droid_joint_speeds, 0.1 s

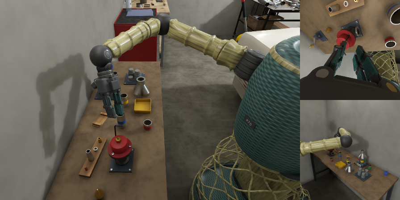R joints 107 54 78 104 -55 -71 -83, 716 -172 227, -9 50 -86, -81 -54 -23, 30. Torso joints 589. Camera 688 374 735, -17 -75 -64, -98 22 0

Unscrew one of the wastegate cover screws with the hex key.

[0.20, -0.43, -0.06, 0.02, -0.58, -0.58, -0.76, 0.73, 0.008]
